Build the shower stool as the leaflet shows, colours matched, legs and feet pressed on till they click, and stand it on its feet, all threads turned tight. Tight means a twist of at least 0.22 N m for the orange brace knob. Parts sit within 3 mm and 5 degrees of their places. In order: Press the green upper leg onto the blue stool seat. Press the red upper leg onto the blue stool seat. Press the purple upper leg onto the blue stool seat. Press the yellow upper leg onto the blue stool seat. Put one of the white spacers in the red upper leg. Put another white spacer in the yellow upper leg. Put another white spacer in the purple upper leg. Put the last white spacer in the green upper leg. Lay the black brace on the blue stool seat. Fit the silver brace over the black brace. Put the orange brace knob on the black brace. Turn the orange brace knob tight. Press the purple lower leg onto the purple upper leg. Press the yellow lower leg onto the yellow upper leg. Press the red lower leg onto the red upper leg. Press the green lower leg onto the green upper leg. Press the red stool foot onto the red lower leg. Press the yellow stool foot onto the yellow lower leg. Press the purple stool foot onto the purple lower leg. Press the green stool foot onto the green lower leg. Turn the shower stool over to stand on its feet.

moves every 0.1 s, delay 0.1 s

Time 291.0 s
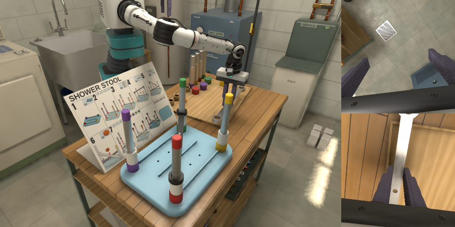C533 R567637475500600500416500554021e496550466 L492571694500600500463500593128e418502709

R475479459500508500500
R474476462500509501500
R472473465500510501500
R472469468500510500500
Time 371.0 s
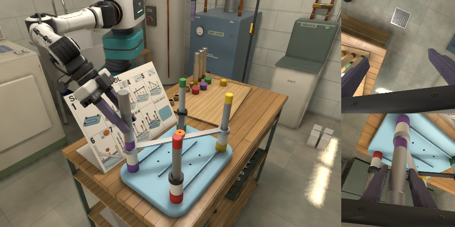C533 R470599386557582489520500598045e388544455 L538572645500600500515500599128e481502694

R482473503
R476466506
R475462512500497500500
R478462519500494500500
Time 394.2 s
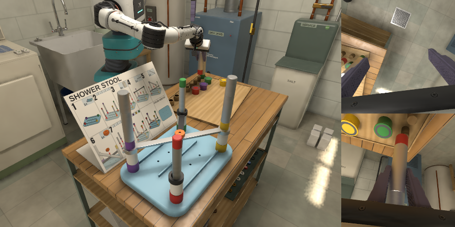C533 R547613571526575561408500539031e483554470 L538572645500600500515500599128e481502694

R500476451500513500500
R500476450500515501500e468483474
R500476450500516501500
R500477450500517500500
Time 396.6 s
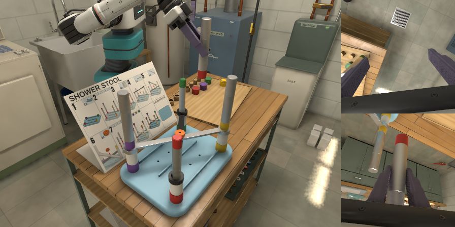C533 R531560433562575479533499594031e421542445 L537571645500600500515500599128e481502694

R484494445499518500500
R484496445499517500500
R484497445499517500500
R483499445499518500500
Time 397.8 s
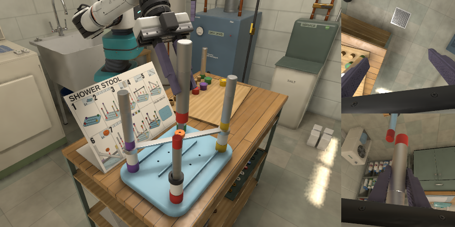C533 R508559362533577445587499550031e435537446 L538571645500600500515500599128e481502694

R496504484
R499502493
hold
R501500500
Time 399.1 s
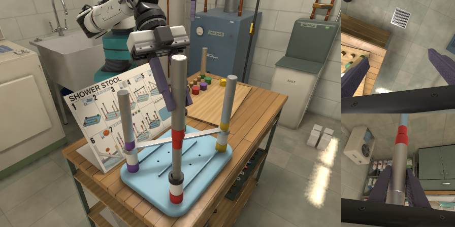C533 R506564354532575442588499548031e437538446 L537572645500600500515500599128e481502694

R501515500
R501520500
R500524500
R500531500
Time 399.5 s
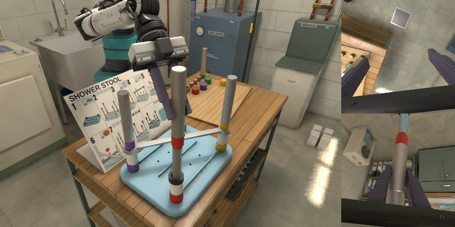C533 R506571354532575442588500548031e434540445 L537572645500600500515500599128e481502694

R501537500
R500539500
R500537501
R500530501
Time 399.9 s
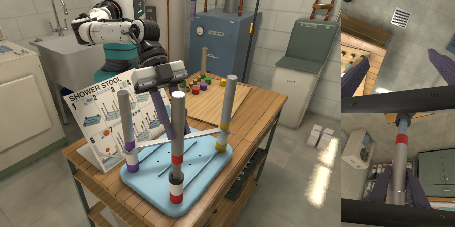C533 R506586354532575442588499548031e431544445 L537571645500600500515500599128e481502694

R501521500
R501515500
R501513500
R501509500
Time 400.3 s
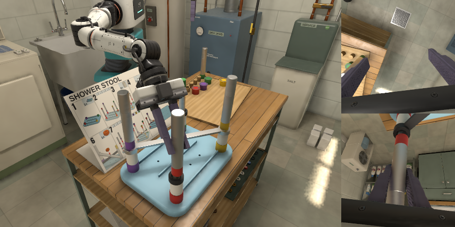C533 R506596354532575442588499548031e430545445 L537571645500600500515500599128e481502694

R501504500
R501508500
R500513500
R501517500
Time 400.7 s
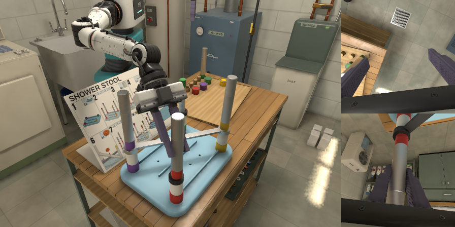C533 R506598354532575442588500548031e430546445 L537571645500600500515500599128e481502694

R501521500
hold
R501518500
R501511500
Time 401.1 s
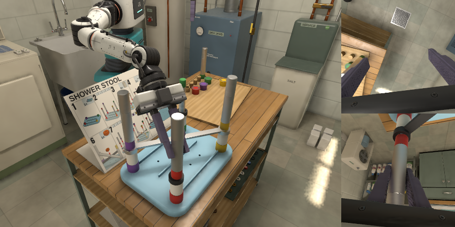C533 R506599355533573440588500548031e429546445 L537572646500600500515500599128e481502694

R501504500
R501500500
R501497500
hold
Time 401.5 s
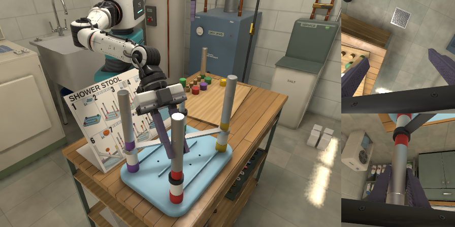C533 R506599354532574441588500548031e429546445 L537572645500600500515500599128e481502694

hold
hold
R500499500500500500500
hold
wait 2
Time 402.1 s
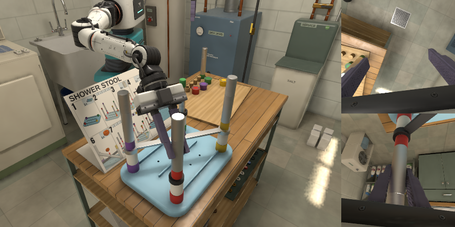C533 R506599354532575442588500548031e430546445 L537571645500600500515500599128e481502694

R500500500
hold
hold
hold
R500500500500500500514
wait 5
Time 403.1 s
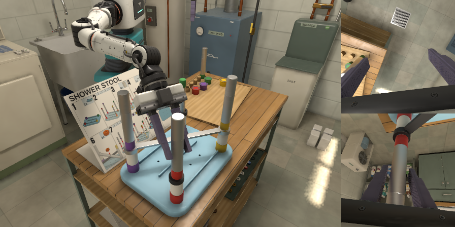C533 R506599354532575442588500548045e430546445 L537572645500600500515500599128e481502694

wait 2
R497492505500501500500
R494483512501501500508
R491475519
R490472525500499500500
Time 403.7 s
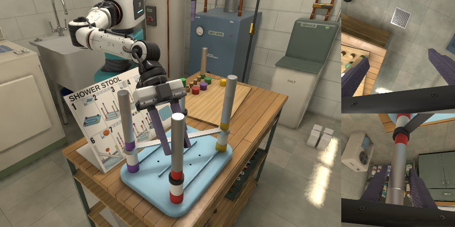C533 R505596357532575442588500548045e426545445 L538572645500600500515500599128e481502694

R495475535500497500500
R501480545500495500500
R508486552501491500500
R513492555501487500500
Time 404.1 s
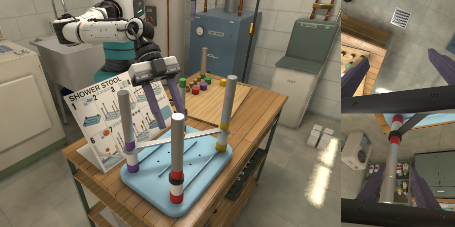C533 R503585372534575443586500551053e414544446 L537571645500600500515500599128e481502694

R516496556501484501500
R518499556501482501500
R519500556501481500500
R520501557501481500500e493503500
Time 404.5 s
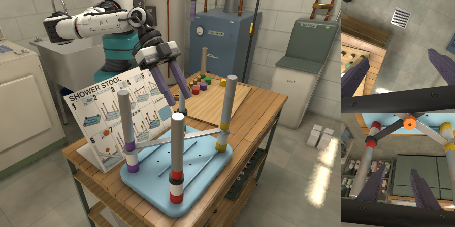C533 R509582396546575452573500569053e407543447 L537572645500600500515500599128e481502694

R520502557501482500500
R521502557501482500500
R520504556500482500500
R520504556500482500500
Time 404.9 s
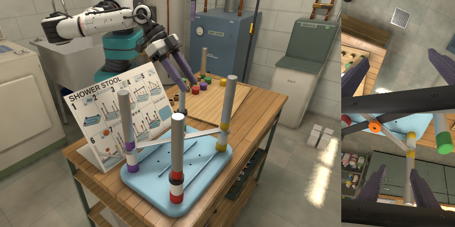C533 R518582420557575466551500586053e406543447 L537572645500600500515500599128e481502694

R520504556501482500500
R520504555501482500500
R520505555501482500500
R520506556501482500500
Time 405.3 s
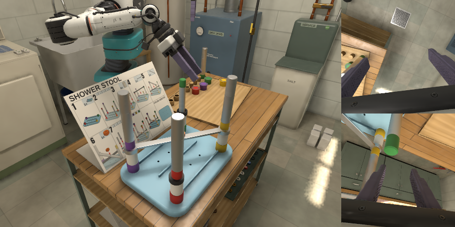C533 R527584445564575482527500596053e410543446 L537572645500600500515500599128e481502694

R519506556500482500500
R518506555500482500500
R517507555500483500500
R516508556500483500500
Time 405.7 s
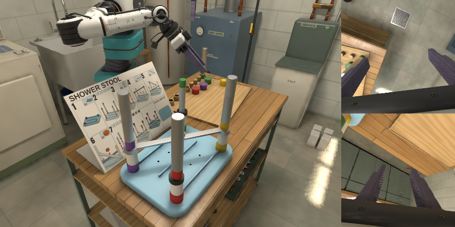C533 R536587469566575500500500600053e420544445 L537572645500600500515500599128e481502694

R514508557501482500500e530501501 Le500500500
R512508556501482500500e531500502
R511508556500482499500e532502504
R509511557500482500500e535504506
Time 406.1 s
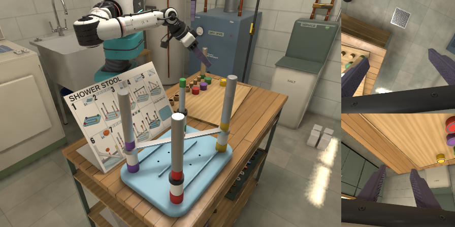C533 R542590494564575518474500596053e434545445 L537572645500600500515500599128e481502694

R506511557500482500500e535504508
R504511557501483500500
R502511556501483500500
R501511556500483500500
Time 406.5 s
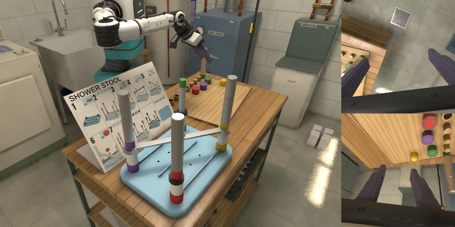C533 R545595519556575534449500586053e449547448 L538571645500600500515500599128e481502694

R499511556500484500500
R498512556500486500500e535506519
R498513555500490500500e535505521
R499514554500493499500e535508525
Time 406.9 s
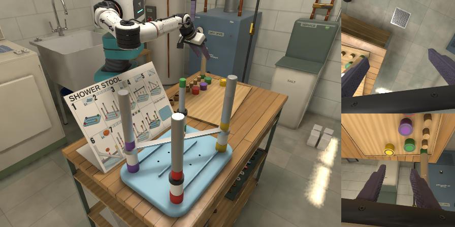C533 R545600544546576546430500571053e465550455 L538571645500600500515500599128e481501694

R500515553e534511528
R500517552e533511531
R501519547
R504519540
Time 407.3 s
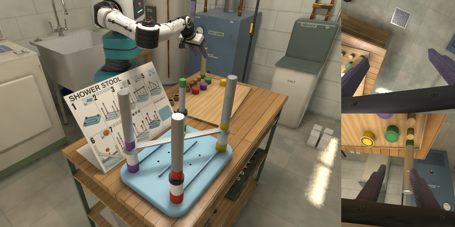C533 R545607568544576549425500567053e481554468 L537572645500600500515500599128e481502694

R505516527501500500500
R504512514
R503506505
hold
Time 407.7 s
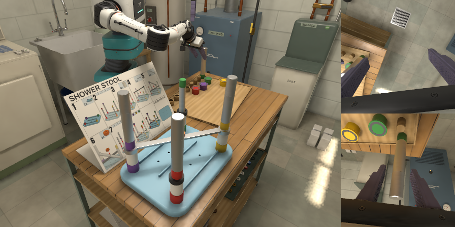C533 R547614580544575549425500567053e488560478 L538572645500600500515500599128e481502694

hold
hold
R502507503
R504514506
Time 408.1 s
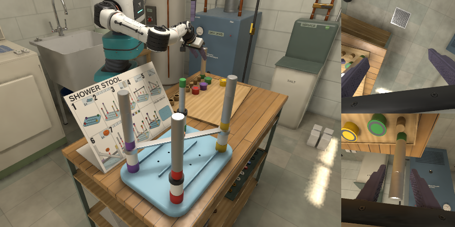C533 R547615581544575549425500567053e488560478 L537571645500600500515500599128e481502694

R507518509
R509519511
R510520513
R510519513
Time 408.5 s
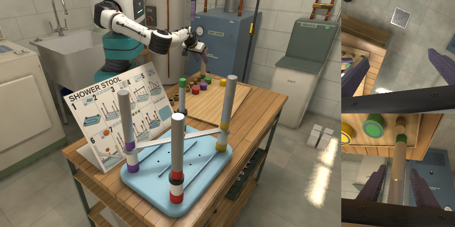C533 R551623585544575549425500567053e490564483 L537572645500600500515500599128e481502694

R509516510
R508512507
R504507504499500500500
R501502502
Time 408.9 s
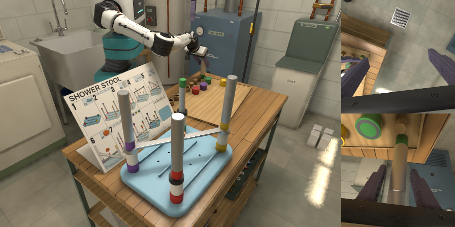C533 R554629589544575549425500567053e492568489 L537572645500600500515500599128e481502694

hold
R500500500500500500460
R500500500500500500460
R500500500500500500460
R500500500500500500460
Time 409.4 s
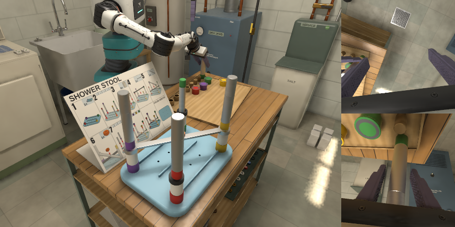C533 R554630589544576549425500566047e492568490 L537572645500600500515500599128e481502694

R500500499500500500469
hold
hold
hold
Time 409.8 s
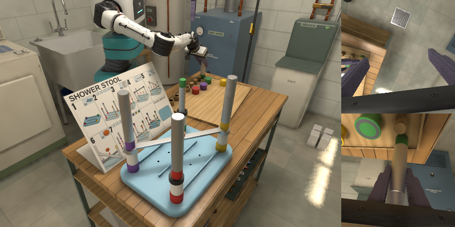C533 R554630589543576549425500566031e492568489 L537572645500600500515500599128e481502694

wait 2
R500492500e502493499
R501483499e503488498
R500477500e503486497
R499475499
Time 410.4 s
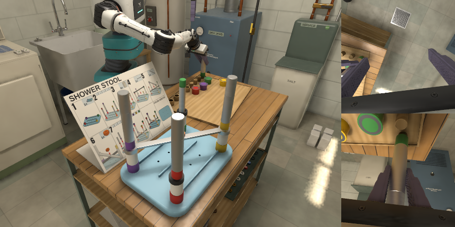C533 R554625589543576549425500566031e493566489 L538572645500600500515500599128e481502694

R498478494
R496482486
R493482474
R490480463
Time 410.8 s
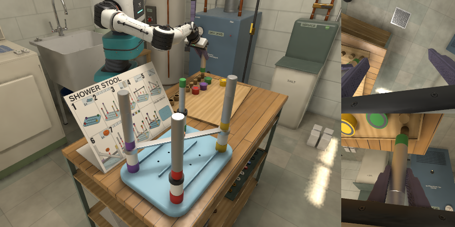C533 R553616585544576549425500566031e492561485 L538572645500600500515500599128e481502694

R488478457
R487477455e472482462
R487477454500501500500
R487476454
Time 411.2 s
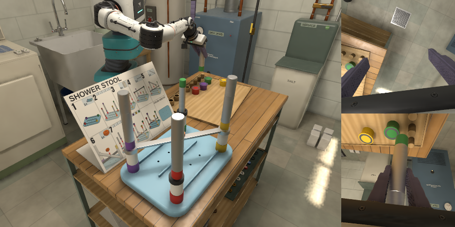C533 R548606566544575549426500567031e482555470 L538571645500600500515500599128e481502694

R487476454500501501500
R488475454500502501500
R488475454500502500500
R488474455500502500500
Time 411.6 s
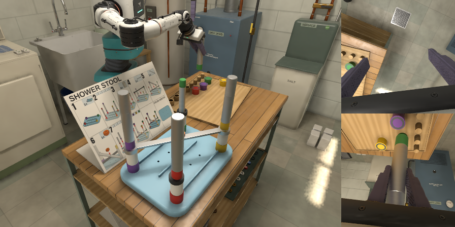C533 R542595546545575548427500569031e466549456 L538572645500600500515500599128e481502694

R489472455
R490471456500502501500
R490470457500502500500
R490469457499502500500
